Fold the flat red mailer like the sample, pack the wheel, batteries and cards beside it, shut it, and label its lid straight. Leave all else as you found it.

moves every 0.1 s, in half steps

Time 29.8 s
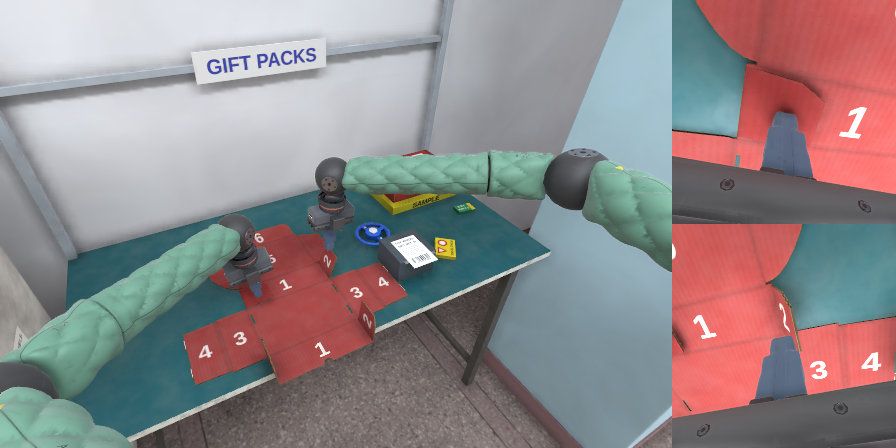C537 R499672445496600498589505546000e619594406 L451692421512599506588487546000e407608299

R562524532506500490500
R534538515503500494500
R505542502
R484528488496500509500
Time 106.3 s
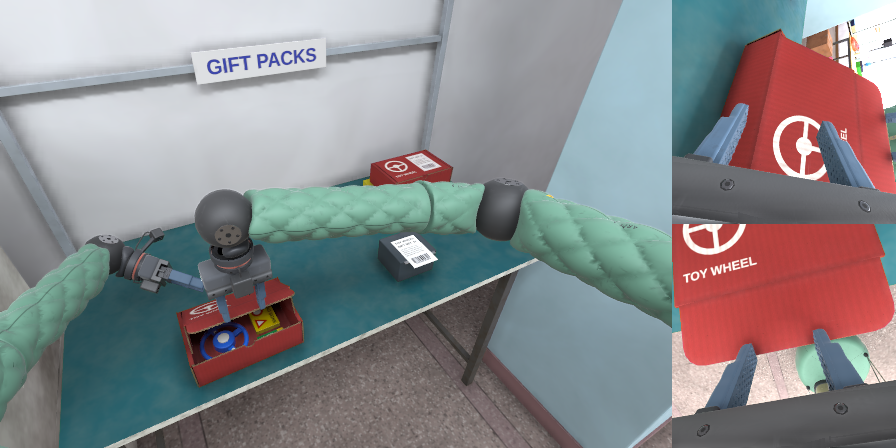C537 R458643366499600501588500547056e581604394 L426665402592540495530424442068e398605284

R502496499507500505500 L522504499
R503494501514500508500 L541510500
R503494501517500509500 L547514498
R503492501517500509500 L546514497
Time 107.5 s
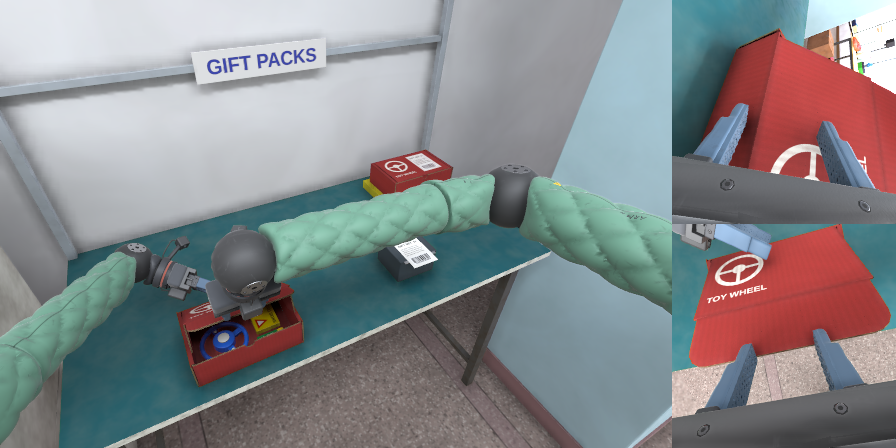C537 R458642367479589539589500546056e585598396 L439670402591540496531425442068e398608283

R506512494518500511500 L502498496504500502500
R506514494519500510500e497500499 L503498498506500503500
R505518493523500512500e494502497 L505498497506500503500
R507524492529500515500e493508495 L504498495504500502500
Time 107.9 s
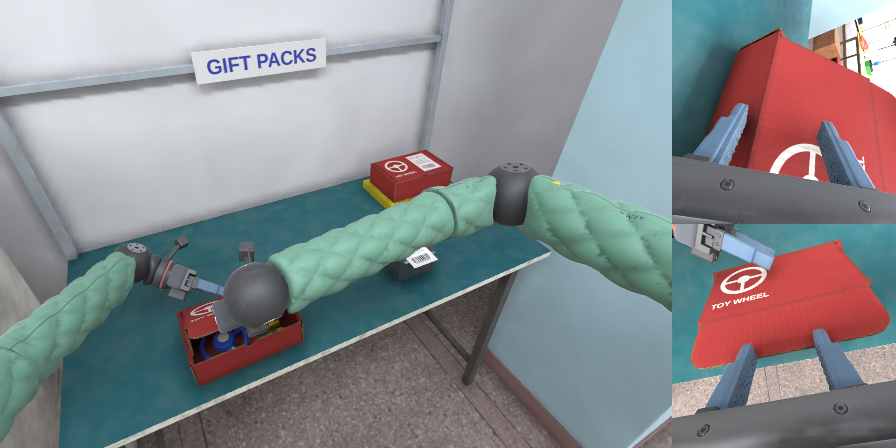C537 R459645365472580553588500547056e585597397 L439670401590543498533428439068e398607281

R506530494527500515500e492514493 L504498495504500502500
R503536498523500512500e492516493
R500542504523500512500e488518491 L504498495500502500500
R497548511524500514500 L506500494
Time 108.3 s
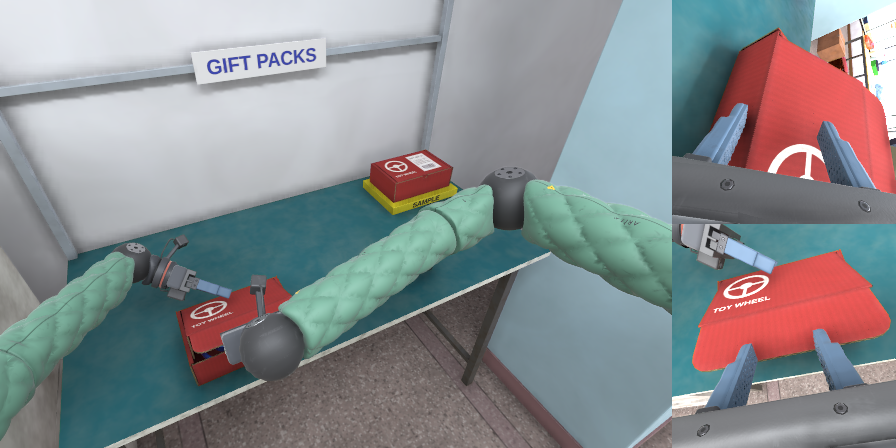C537 R460652363465565567588500547056e583599396 L439670402590544499534430437068e397607281

R493548516524500514500
R495538512524500514500 L503496498500500500500
R494532515524500514500e484516488 L505496497506500503500
R492526518523500512500e481512488 L506498494513500506500
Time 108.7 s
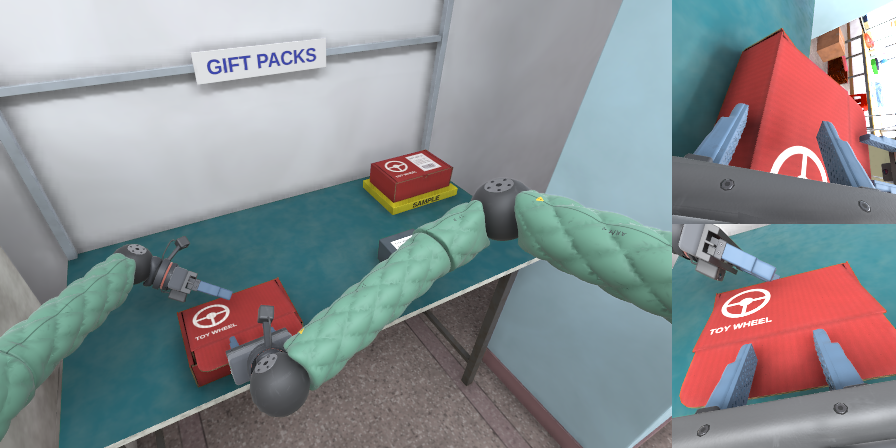C537 R458662367459548577588501547056e581604394 L440671401589545499534431436068e397607280

R489522522520500511500e484516488 L503500494514500508500
R491518521517500509500e485512490 L502502496514500508500
R491514521514500508500 L503504498511500507500
R490510519511500507500 L503504498510500506500
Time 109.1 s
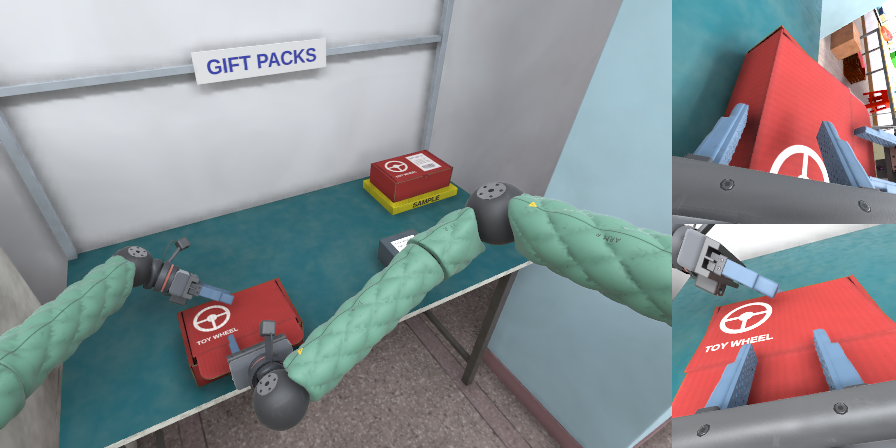C537 R455667373456534583588500547056e578605392 L440672400587550504538440429068e396606276

R497510511506500503500 L504504495513500506500
R498510505 L506508494513500506500
R501510497 L504508495510500506500
R504506495 L504510495507500505500
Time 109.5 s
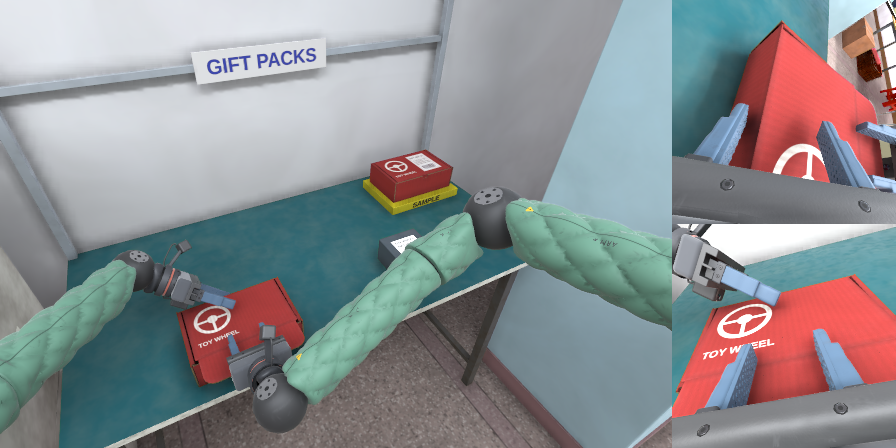C537 R454670374456531584588500547056e578607391 L440674400584553509540449424068e395607273

R506504494 L502512496505500504500
R507504492 L503512498
R506504490 L503512498
R507502489e493504495 L503512498
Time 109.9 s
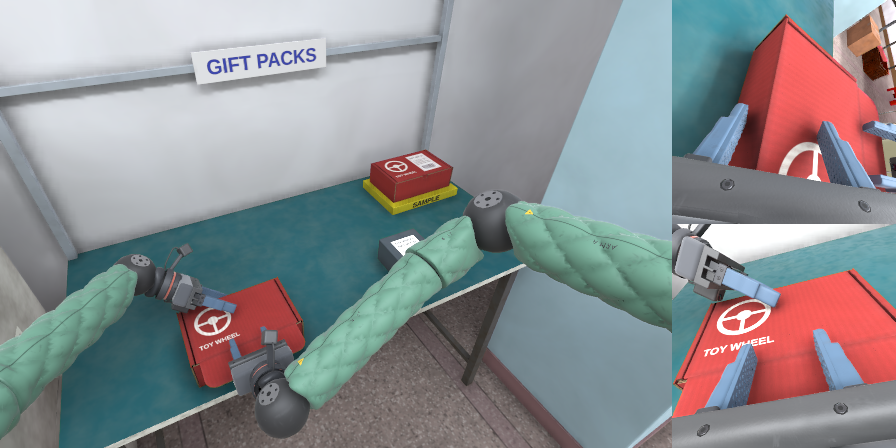C537 R455671373456531584588500547056e578608391 L440677400584554510541451423068e395608273

R507502492 L503514498498500501500
R506498490 L502512499
R514490476 L501500502
R525480463e499502498 L500488504e503496514
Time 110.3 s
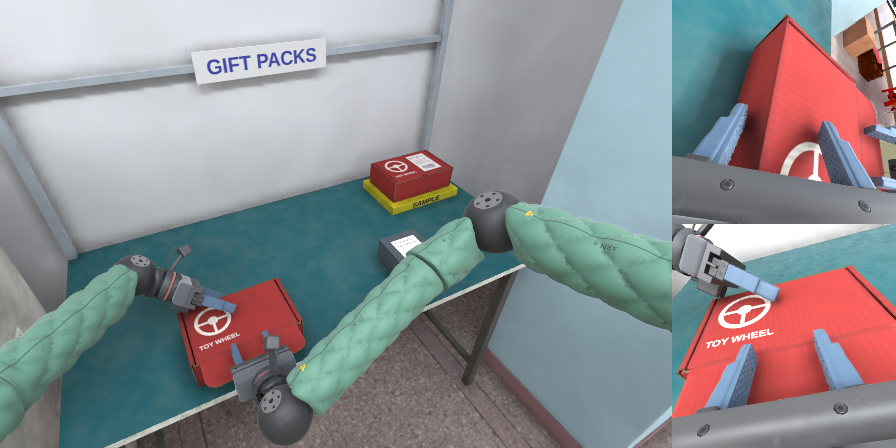C537 R457671369455531584588500547056e578609391 L440677400585552509540449424068e395609274

R544470464e511492507 L501486502e502494515
R557464470e521490513
R542474481e517496509 L505494497
R517488493e503500501
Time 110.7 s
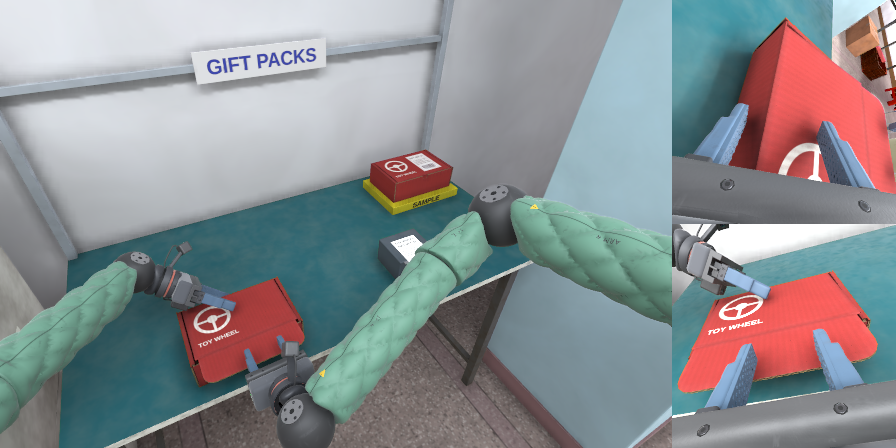C537 R466666363455531584588500547056e581606393 L440675400584554509541450424068e395607273

hold
R500500500
hold
hold
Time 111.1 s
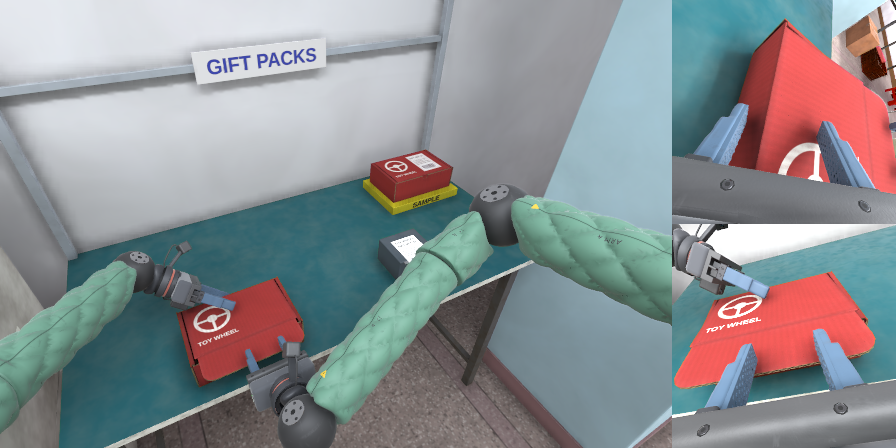C537 R466666363456531584588500547056e581606393 L440675400584554509541450424068e395607273

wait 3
L502498499
R503498498
hold
R501510497497500499500 L503500498
R498532492494500497500 L505502497503500501500
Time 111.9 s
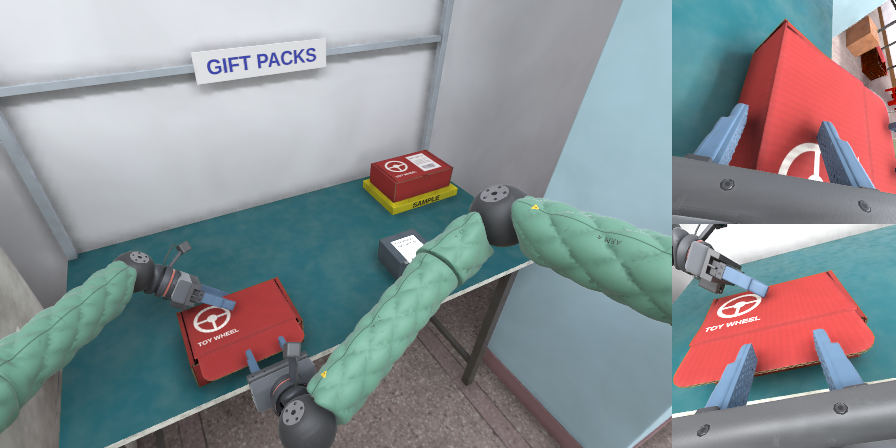C537 R466667363456532584588500547056e581607393 L440675400584554509541450424068e395607273

R494544490490500494500e493530488 L505502497
R490542490487500494500e490526487
R487536498487500494500e494524490
R490536506487500494500e500524491 L503496498
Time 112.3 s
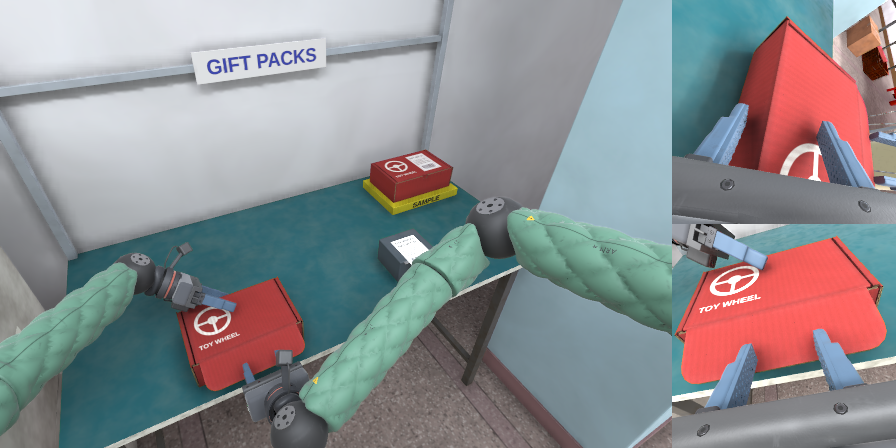C537 R463676361457541581589500546056e580612391 L440676400584554510541451423068e395607273

R487534514488500495500e501520493 L503496498
R487526517490500494500
R488518519493500495500 L502496499
R491508517494500497500
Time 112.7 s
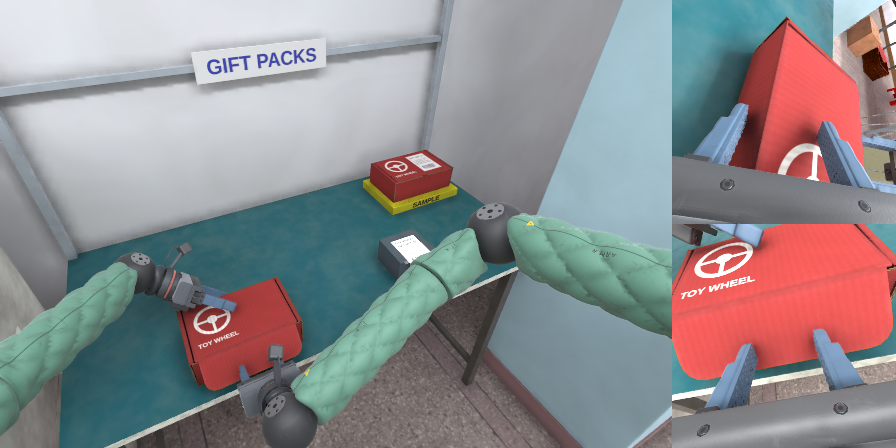C537 R460682365459548578589500546056e581615390 L440676400584554510541451423068e395607273

R495502512
hold
R507494492500498500500
R516490472497498499500e496502498
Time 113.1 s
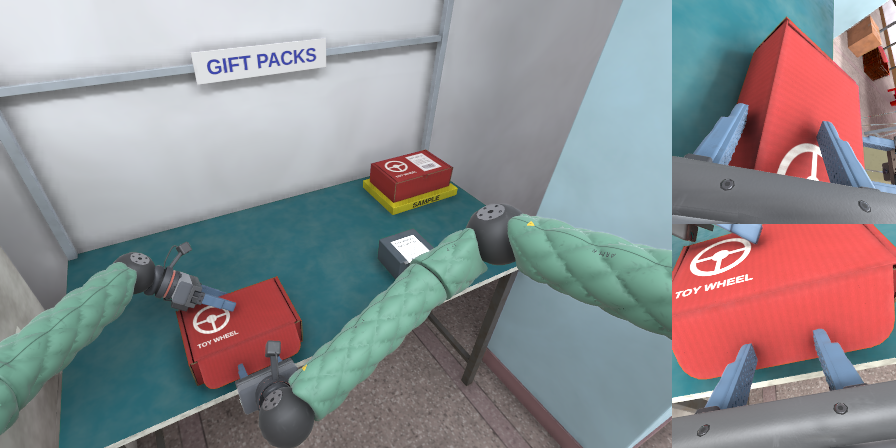C537 R460682365460550577589500546056e581615390 L440676400584554510541451423068e395607273

R524488457496500498500e495504496 L505494497
R527488450496500498500e494510494
R523482459497500499500e495506496 L502492499497500499500
R513472479e498496501 L502490499494500497500
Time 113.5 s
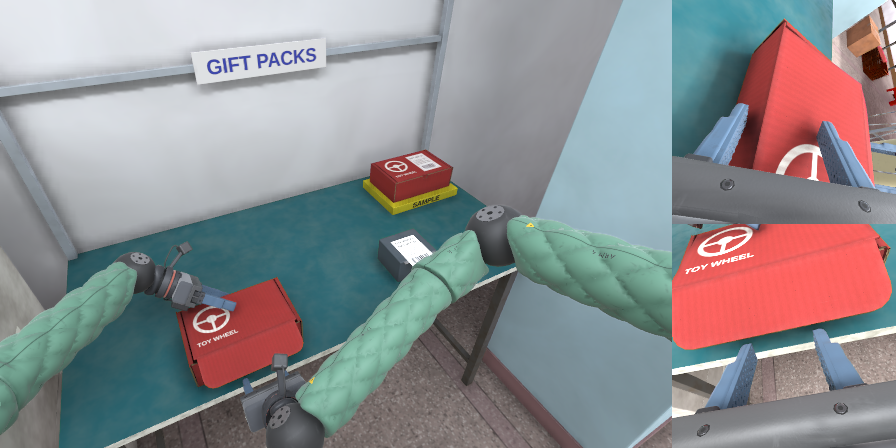C537 R464680355460553575588500547056e581616390 L440675400584554510541450423068e395607273

R505456493498500501500e498484504 L501486502491500496500
R505444497497500499500e499476507 L502484503488500495500
R503438498e500474509 L501484502487502494500
R500436500496500498500e500474509 L499486503486500492500
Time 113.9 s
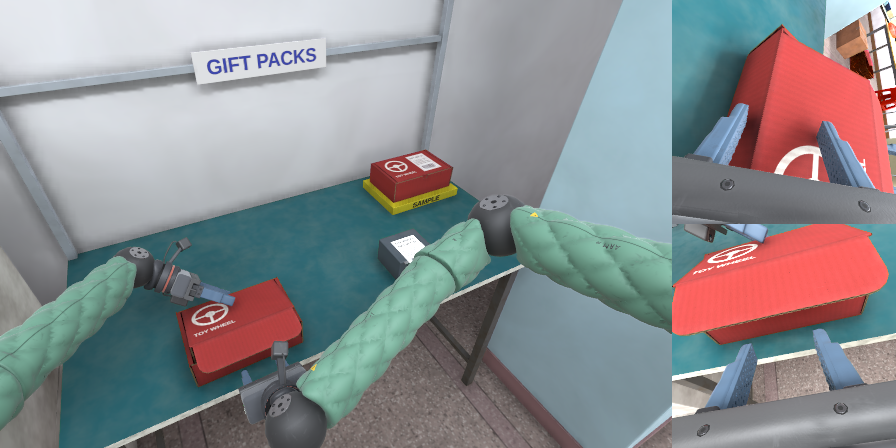C537 R465669355460554574588500547056e581610392 L440673401586550505538442428068e396606276

R498436505e500472509 L499488503486500492500
R498436508496500498500e500468509 L501488502487500494500
R495438512e502472508 L503490501487500494500
R493438516497500499500e501474506 L501492502487500494500
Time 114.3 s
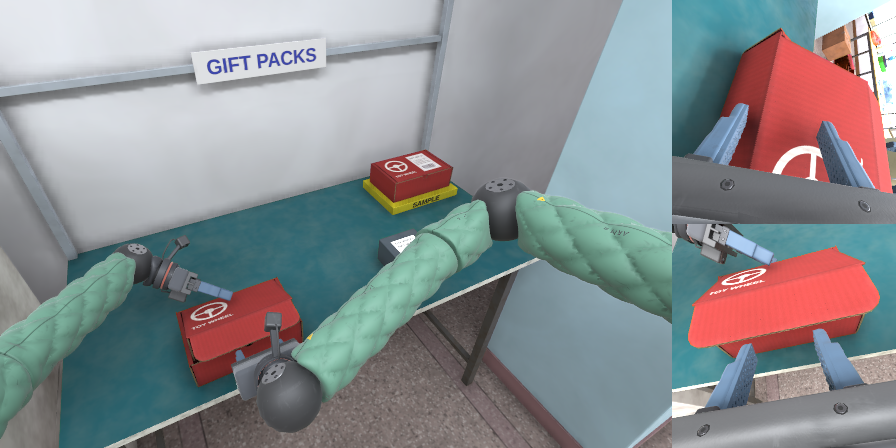C537 R464656357461557573588500547056e582603394 L440671401589546500534433435068e397607280

R493446516497500499500e501476506 L501492502487500494500
R494456515497500499500e500480504 L503492501490500494500
R498470508 L502494499494500497500
R499484503 L502496499
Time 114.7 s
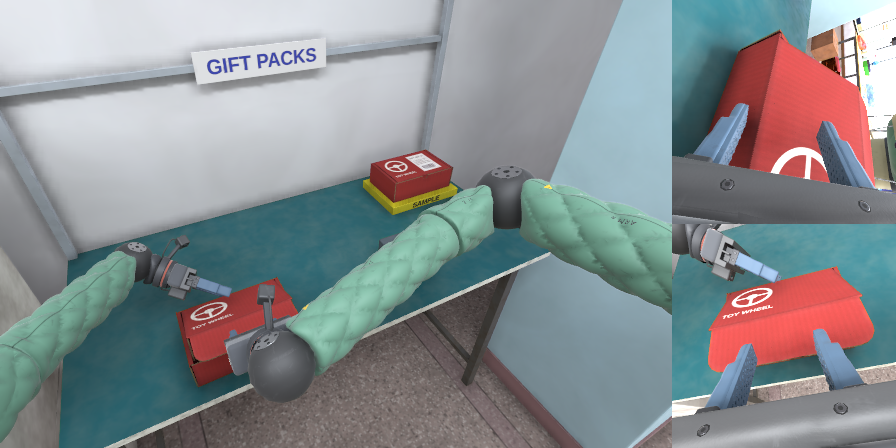C537 R462647360462559571588500547056e583598396 L439670402591542496532426440068e398607283

R502494499
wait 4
L503496498
hold
hold
R504518495517500509500
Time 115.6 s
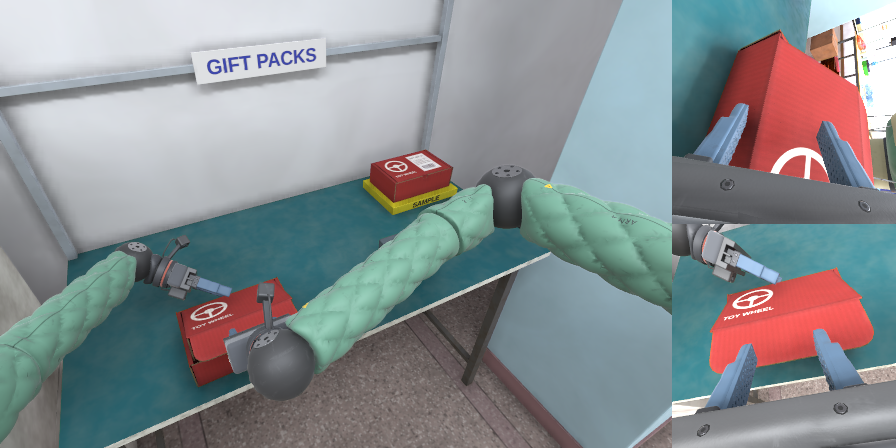C537 R462646360462559572588500547056e583598396 L439670402591542496532426440068e398607283

R504538491532500516500e475518484 L502498496
R504546486539500519500e466518480
R505540488536500519500e465518479 L501496497499500498500
R502524499523500512500e478514485 L501496497
